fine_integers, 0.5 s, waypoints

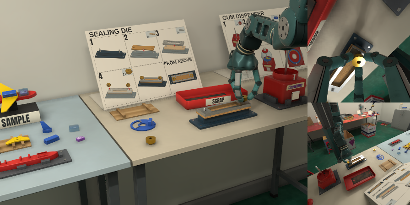R 400 -280 67, -9 5 -99, -93 36 10, 26, tips 0 -22 153, 18 10 153, -18 10 152. Base. Camera -125 799 517, 60 -71 -37, -77 -64 -4
39988,-27961,6746,17381,-25543,-1385,2606,0,-2216,15263,1818,1050,15302,-1805,1042,15226,0,0,0

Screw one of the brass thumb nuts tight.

39921,-27914,6756,25033,-17465,-985,4046,0,-2994,15224,2596,1453,15280,-2374,1382,15197,6,0,0
